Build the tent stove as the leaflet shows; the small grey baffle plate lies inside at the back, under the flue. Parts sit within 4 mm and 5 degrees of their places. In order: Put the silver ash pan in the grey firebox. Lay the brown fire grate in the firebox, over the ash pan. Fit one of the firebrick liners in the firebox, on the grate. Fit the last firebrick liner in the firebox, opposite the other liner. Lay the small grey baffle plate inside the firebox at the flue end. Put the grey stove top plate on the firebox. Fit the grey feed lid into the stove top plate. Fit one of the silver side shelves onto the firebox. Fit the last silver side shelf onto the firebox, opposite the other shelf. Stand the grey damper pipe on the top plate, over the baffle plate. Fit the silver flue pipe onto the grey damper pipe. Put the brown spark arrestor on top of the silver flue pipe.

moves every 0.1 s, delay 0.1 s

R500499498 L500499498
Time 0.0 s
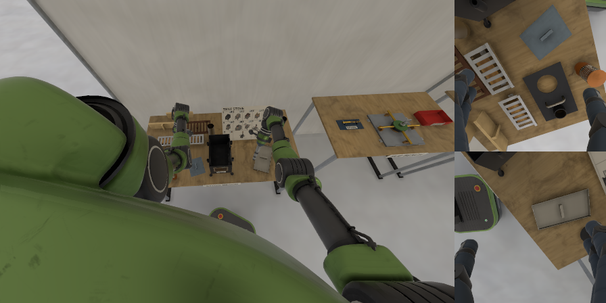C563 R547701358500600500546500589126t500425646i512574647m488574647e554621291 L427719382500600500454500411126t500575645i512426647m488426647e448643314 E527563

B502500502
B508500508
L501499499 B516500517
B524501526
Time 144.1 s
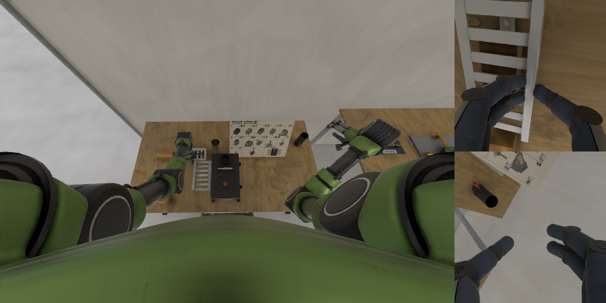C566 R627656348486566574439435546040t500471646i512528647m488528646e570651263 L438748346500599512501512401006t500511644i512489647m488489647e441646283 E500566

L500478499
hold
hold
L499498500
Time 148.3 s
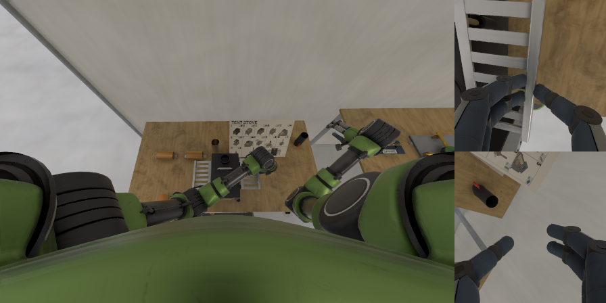C566 R627656348486566574439435546040t500471646i512528647m488528646e570651263 L542706310481598501598519500006t500511644i512489647m488489647e464650261 E500566

L499500501
L498502503499499499500
L498506503499499497500
L498509501499499495500
L498512499500500495500
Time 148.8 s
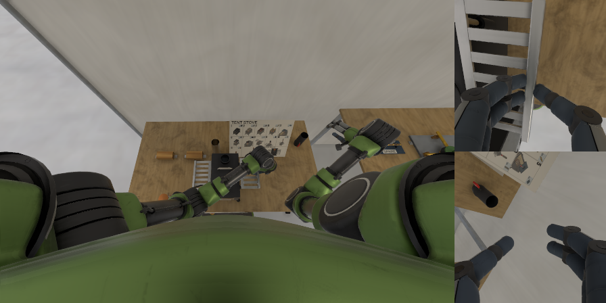C566 R627656348486566574439435546040t500471646i512528647m488528646e570651263 L542706311481598501598519501006t500511644i512489647m488489647e464650262 E500566

L497513499500500495500
L497514499
L498514499500500497500
L499514499
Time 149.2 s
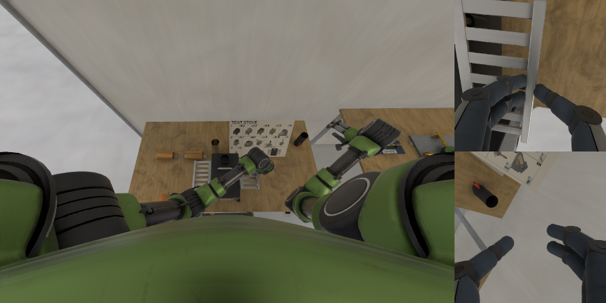C566 R627656348486566574439435546040t500471646i512528647m488528646e570651263 L542711311487599500599513501006t500512645i512489646m488489646e461651261 E500566

L499513499501500499500
L499509499
hold
hold
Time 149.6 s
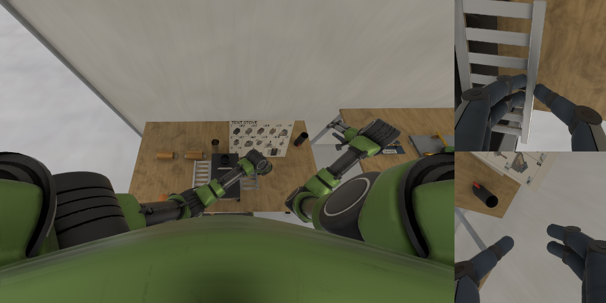C566 R627656348486566574439435546040t500471646i512528647m488528646e570651263 L541716311488599500599512501006t500512645i512489646m488489646e461651260 E500566

hold
hold
L500498499t500485493i500513494m500513494
L500496499t500499500i500501500m500501500
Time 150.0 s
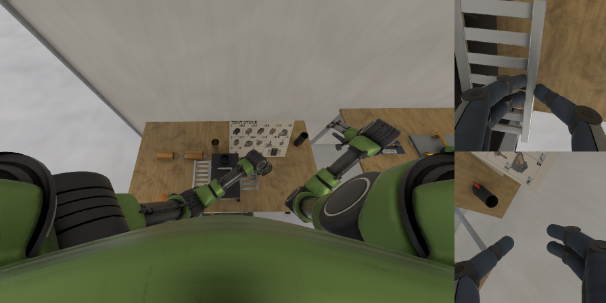C566 R627656348486566574439435546040t500471646i512528647m488528646e570651263 L541716311488599501599512501006t500512645i512489646m488489646e461651260 E500566

Lt500502500i500499500m500499500
L499495500t500503500i500498500m500498500
L499487500t500503499i500497499m500497499
L499478499t500508500i500492500m500492500
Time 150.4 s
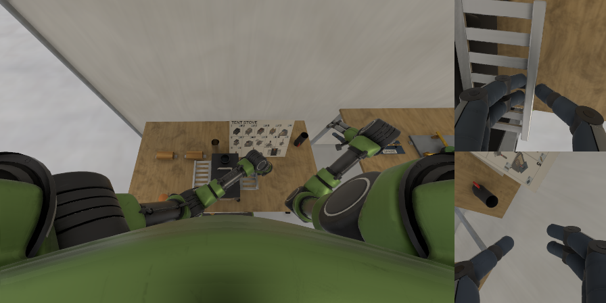C566 R627656348486566574439435546040t500471646i512528647m488528646e570651263 L542715311489599501599511501011t500515645i512487647m488487647e461651260 E500566

L499471499t500511500i500488500m500489500
L499472498
L499480499m500494500
hold
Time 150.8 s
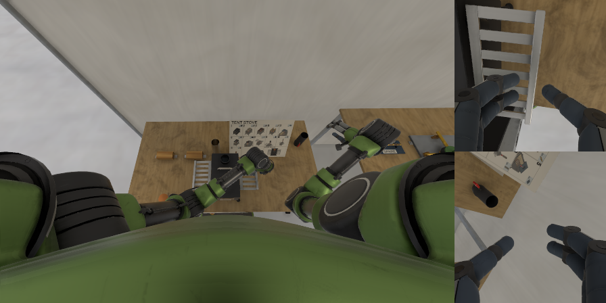C566 R627656348486566574439435546040t500471646i512528647m488528646e570651263 L542707311489599501599511501030t500524645i512477647m488478647e460651260 E500566

hold
hold
L498499499
hold
hold
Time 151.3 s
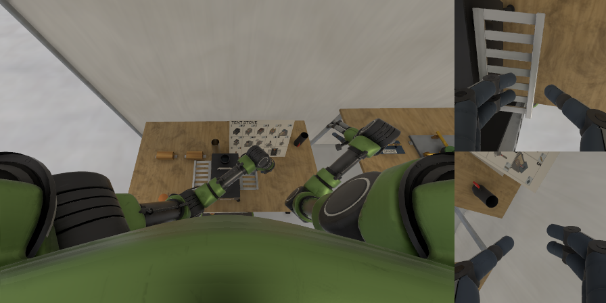C566 R627656348486566574439435546040t500471646i512528647m488528646e570651263 L542705311489599501599511501034t500526645i512475647m488475647e460651260 E500566

R501509508497499498500t500492500i500508500m500508500 L487495500499498501500
R504521519494498495500t500483500i500516500m500517500 L472490502498496503500
R507539536488497491500t500480500i500519500m500520500 L450482504496493505500
R510553549483495486500 L433476506495490507500
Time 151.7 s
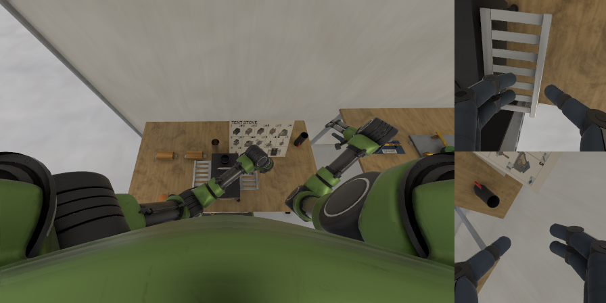C566 R627658350486567573439437547047t500467646i512532647m488531647e570650265 L540704311488599500599512502034t500526645i512475647m488475647e459651260 E500566

R511563559479492481500 L421474506495487508500
R512567562477489478500 L415475506495485508500
R510565560478486477500 L412478505495483509500
R509559554479485477500i500501500 L411480504495481509500
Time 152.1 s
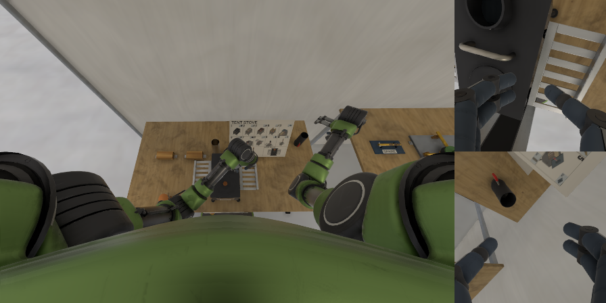C566 R632679368495584555424461553081t500450646i512548647m488548647e574646277 L515696314481598492597520515034t500526645i512475647m488475647e449653254 E500566

R506547543483485481500 L408481503495478510500
R504533531488488485500 L406482502495475510500
R501518517493492491500 L404482501495472510500
R500508507 L403483500496471510500
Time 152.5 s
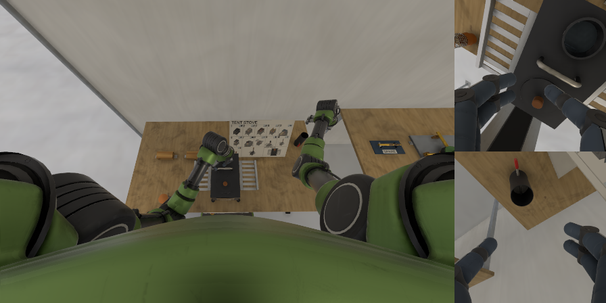C566 R635697383507593536411490544082t500450646i512549647m488549647e577637294 L485689315475595481588531535034t500526645i512475647m488475647e442654246 E500566

L403483499497469510500
L402483499498468510500
L402482498499466510500
L402482498500466511500
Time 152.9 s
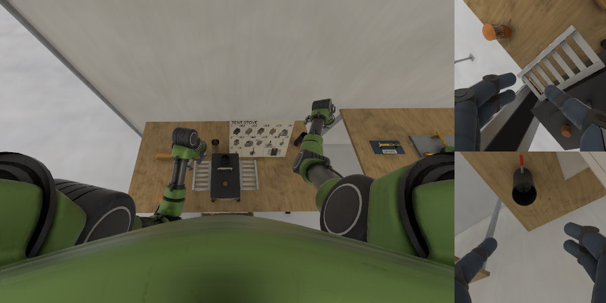C566 R635699386509594533409495541082t500450646i512549647m488549647e577636297 L453684315475591468568540562034t500526645i512475647m488475647e442653241 E500566

L402481497501466511500
L403481495502467511500
L402480494503468511500
R499498499 L402479493504469511500
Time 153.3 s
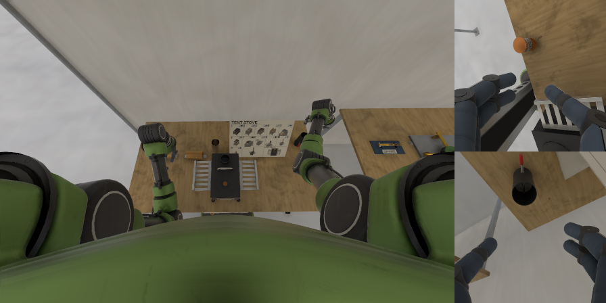C566 R635699386510594533409495541082t500450646i512549647m488549647e577636297 L421678314480589459534546582034t500526645i512475647m488475647e444653245 E500566

L402478492505471511500
L403478491506473510500
L406479491506476510500
L412479491506480510500
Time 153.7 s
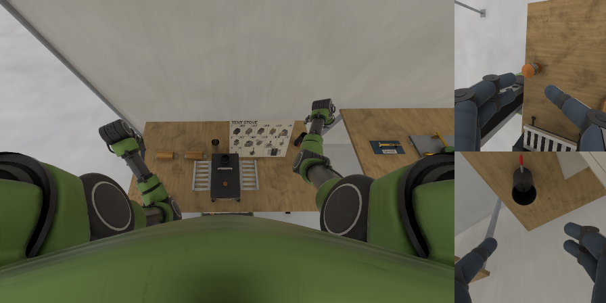C566 R635699386510594533409495541082t500450646i512549647m488549646e577636296 L389671312485589457499543590034t500526645i512475647m488475647e439653255 E500566

L429483492504485508500
L447486493503489507500
L469492496
hold
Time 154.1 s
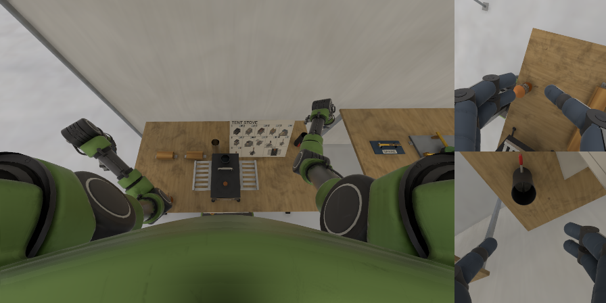C566 R636699386510594533409495541082t500450646i512549647m488549646e578636296 L365665309486590459477537590034t500526645i512475647m488475647e429651262 E500566

hold
hold
L500499499
hold
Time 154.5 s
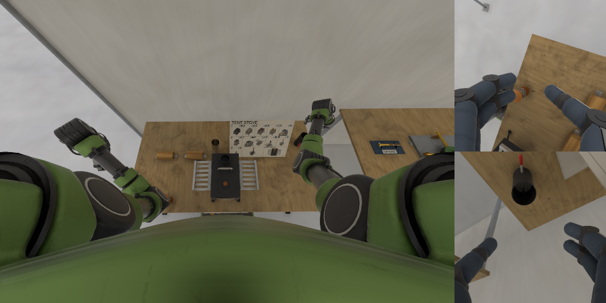C566 R636699386510594533409495541082t500450646i512549647m488549646e577636296 L361664309485590460474536590034t500526645i512475647m488475647e427651263 E500566

R500501499 L500501499
R500507499e500507501 L500507499e499507501
R500515499e500516501 L500516499e499516501
R500524499e500524501 L500525499e500524500
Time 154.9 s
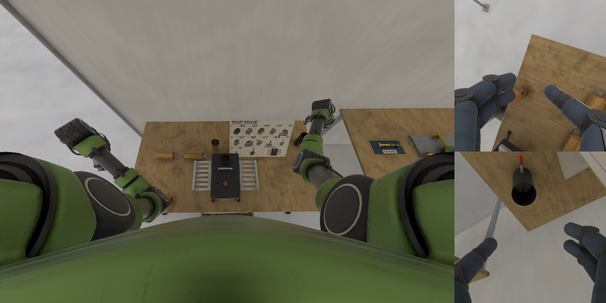C566 R636699386510594533409495541082t500450646i512549647m488549646e578635297 L361664309485590460474536590034t500526645i512475647m488475647e427650263 E500566

R500531499e500526502 L500531499e501527499
R500532499e501526502 L500532499e501528499
R500530499e500526502 L500531499e501528499
R500527499e500527501 L500528499e500527500
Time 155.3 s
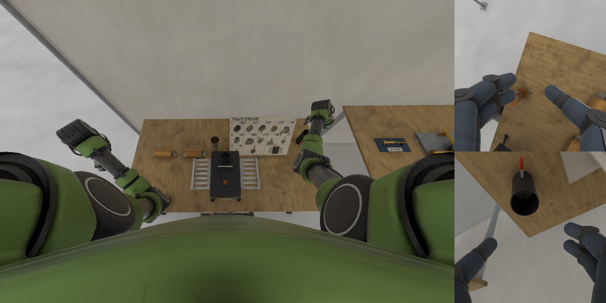C566 R636701386510594533409495541082t500450646i512549647m488549647e578634297 L361666309485590459474536590034t500526645i512475647m488475647e427650263 E500566

R500526499e500527501 L500526499e499527501
R500526499e500527501 L500526499e499527501
R500525499e500527501 L500525499e499527501
R500520499e500527500 L500521499e497526503
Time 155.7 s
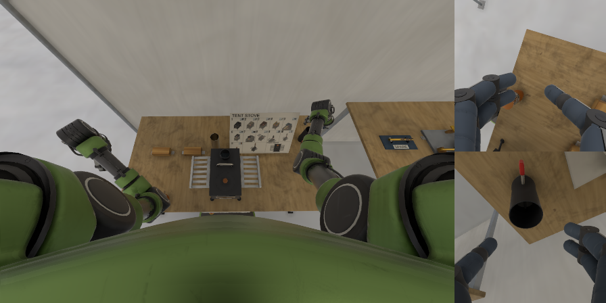C566 R636701386510594533409495541082t500450646i512549647m488549646e578634297 L361666309485590460474536590034t500526645i512475647m488475647e428650263 E500566

R500512499e500520500 Le497518503
hold
hold
hold
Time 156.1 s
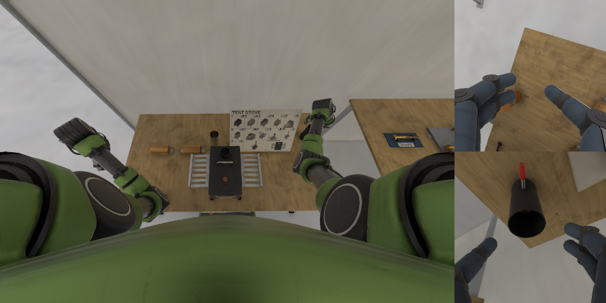C566 R636698386510594533409495541082t500450646i512549647m488549646e577636296 L361664309485590460474536590034t500526645i512475647m488475647e427651263 E500566

R500509499t500502500i500498500m500497500
R500518499t500504500i500496500m500495500 L500501499
R500526498m500495500
R500528498t500504500i500495500m500495500
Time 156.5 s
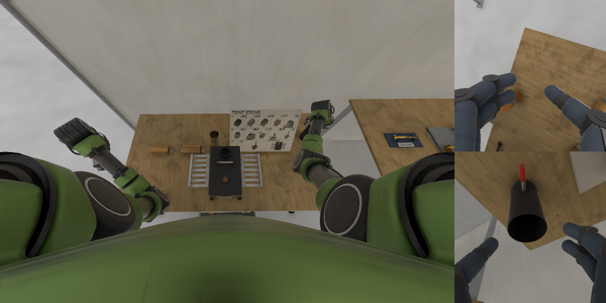C566 R636702386510594533409495541077t500452646i512546647m488546646e578636297 L361664309485590460474536590034t500526645i512475647m488475647e427651263 E500566

R500528498t500504500i500496500
R500525498t500507499i500494500m500494500
R500517499t500502500i500498500m500499500
R500508499500499499500t500508499i500493499m500494500
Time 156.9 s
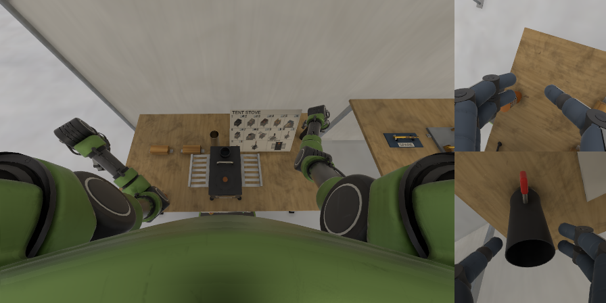C566 R636711385510594533409495541066t500458645i512541647m488540646e579634299 L361664309485590460474536590034t500526645i512475647m488475647e427651263 E500566

R500502499t500499500i500501500m500501500
Rm500502500
R500499499500500500500
R500499499
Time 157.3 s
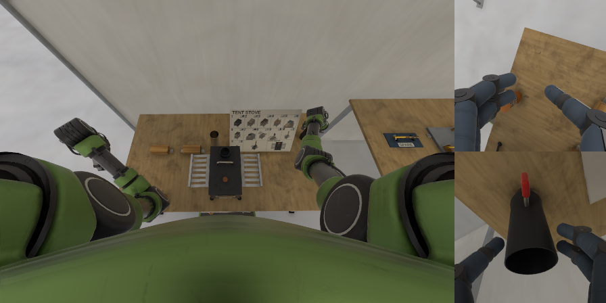C566 R636713385510594533409496540065t500459645i512541647m488540647e579633299 L361664309485590460474536590034t500526645i512475647m488475647e427651263 E500566

Rt500505500i500495500m500495500
Rm500495500
Rt500505500m500495500
Rt500505500i500495500m500495500
Rt500505500i500495500m500495500
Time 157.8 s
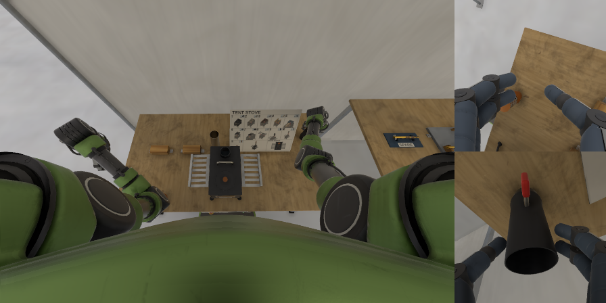C566 R636713385510594533409495541058t500462645i512537647m488537647e579633299 L361664309485590460474536590034t500526645i512475647m488475647e427651263 E500566

Rt500505500i500495500m500495500
Rt500499500i500495500m500495500
Ri500499500m500495500
Rt500508499i500495499m500496499
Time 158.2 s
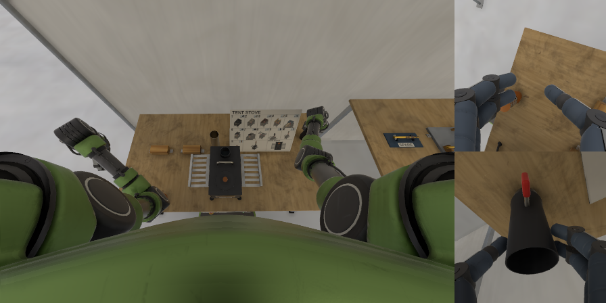C566 R636713385510594533409495541051t500465646i512532647m488532647e579633299 L361664309485590460474536590034t500526645i512475647m488475647e427651263 E500566

Rt500522494i500487496m500488497
Rt500533489i500478494m500480494
Rt500533488i500475493m500476493
R500495499t500532488i500473492m500475492
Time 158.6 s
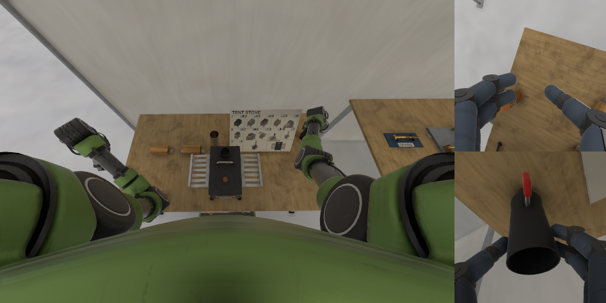C566 R636713385510594533409495541046t500469645i512532646m488531646e579633299 L361664309485590460474536590034t500526645i512475647m488475647e427651263 E500566

R500488499
R500480499
R500473499
R500474499
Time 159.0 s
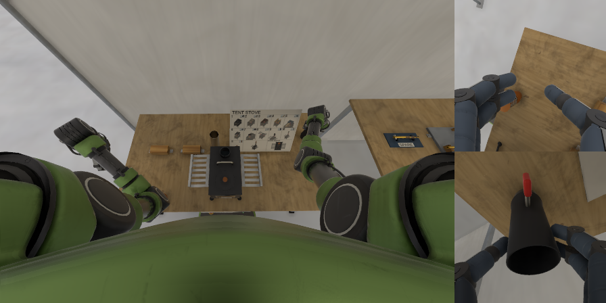C566 R636709385510594533409495541046t500469644i512532646m488531646e578634298 L361664309485590460474536590034t500526645i512475647m488475647e427651263 E500566

R500482499
hold
R499497499
hold
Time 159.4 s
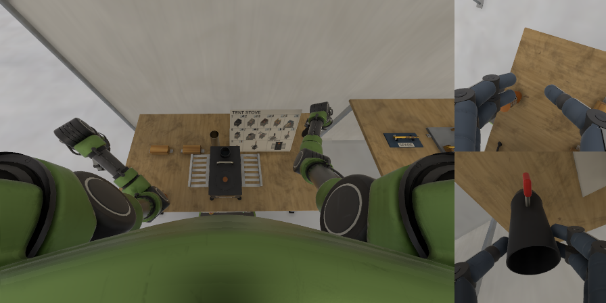C566 R636704385510594533409495541046t500469644i512532646m488531646e578635297 L361664309485590460474536590034t500526645i512475647m488475647e427651263 E500566

hold
R498489490499500501500
R495478480
R489463466498498501500
R482453457498496501500
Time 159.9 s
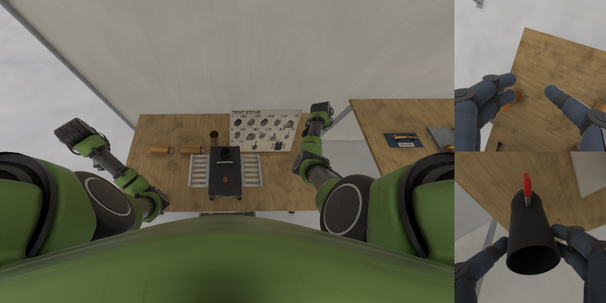C566 R635703384510594533409495541046t500469644i512532646m488531646e577637294 L361664309485590460474536590034t500526645i512475647m488475647e427651263 E500566

R472447453498492501500
R462446454498488501500
R450448459499484501500
R440452466500480501500
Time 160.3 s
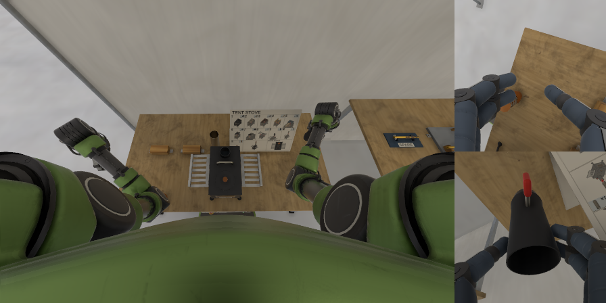C566 R627686369506595531406495534046t500469644i512532646m488531646e570646281 L361664309485590460474536590034t500526645i512475647m488475647e427651263 E500566

R432456472500477501500
R428460477500474501500
R425462481500472501500
R424465483500470501500
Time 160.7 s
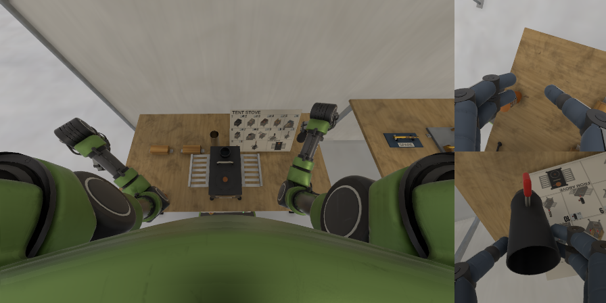C566 R606671359498595532401495510046t500469644i512532646m488531646e562651269 L361664309485590460474536590034t500526645i512475647m488475647e427651263 E500566

R423467484500469501500
R422468485500468501500
R422469485500467501500
R421470485499466501500
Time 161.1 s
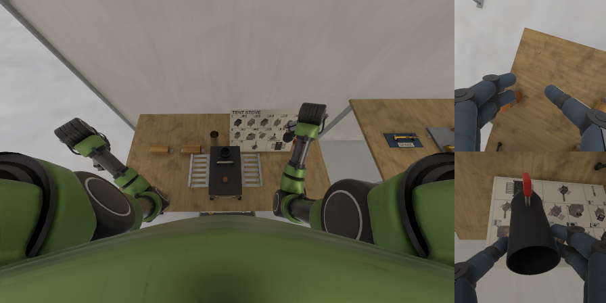C566 R581660354487595529403495476046t500469644i512532646m488531646e557652262 L361664309485590460474536590034t500526645i512475647m488475647e427651264 E500566

R423471485499465501500
R424472485500465501500
R425473484500465501500
R426475484500465501500
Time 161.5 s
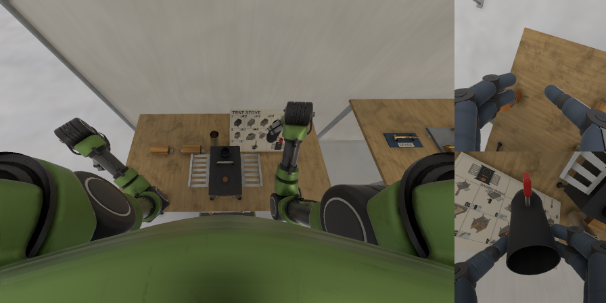C566 R558651349478595523417494445046t500469644i512532646m488531646e554653261 L361664309485590460474536590034t500526645i512475647m488475647e427651264 E500566

R427476483500464501500
R428478482500464501500
R429481482500464501500
R430484481500465501500
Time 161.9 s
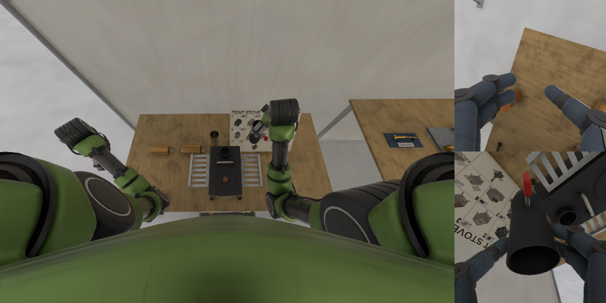C566 R530642343471595511449494414046t500469644i512532646m488531646e550652265 L361664309485590460474536590034t500526645i512475647m488475647e427651264 E500566

R430490480500465501500
R432498480500466501500
R443516483500471501500
R457532487500479501500
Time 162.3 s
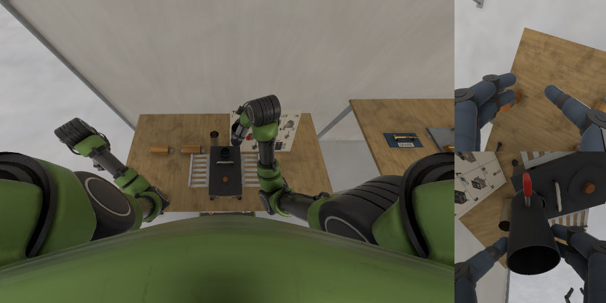C566 R507639336469595499486494401046t500469644i512532646m488531646e545651269 L361664309485590460474536590034t500526645i512475647m488475647e427651264 E500566

R476538492499488501500
R490533496
R498521499
R501511499
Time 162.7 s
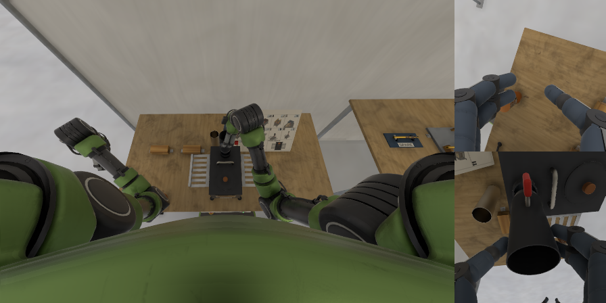C566 R496649333469595492506494400046t500469644i512532646m488531646e546652263 L361664309485590460474536590034t500526645i512475647m488475647e427651264 E500566

hold
hold
hold
hold
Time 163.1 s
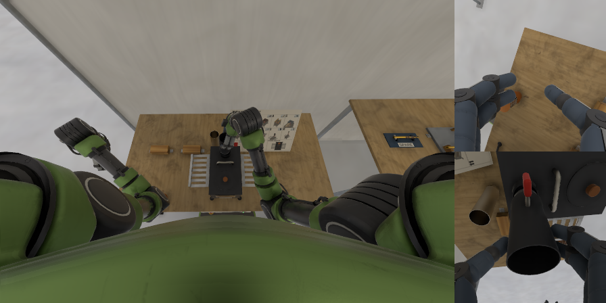C566 R496652333469595492506493400046t500469644i512532646m488531646e547652261 L361664309485590460474536590034t500526645i512475647m488475647e427651264 E500566

R501498499
hold
R502498499
R502498499
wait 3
R501501499501500500500
R501503498t500531489m500475492
